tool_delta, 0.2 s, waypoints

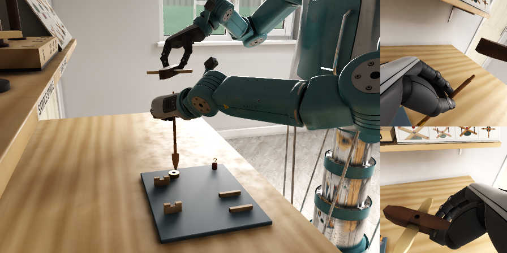R -44 144 946, -14 81 -57, -94 8 34, 19, tips 15 29 124, 23 63 126, 6 62 125. L -40 242 794, 12 52 84, 99 -8 -9, 2, tips 15 -37 124, 24 -55 125, 7 -54 126. Base. Camera 388, 0 33 95, 100 -1 0

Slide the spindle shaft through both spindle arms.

R500500500500500500485t503527490i498483493m499491496 L510493518494516500498t501491497i499503499m499505498
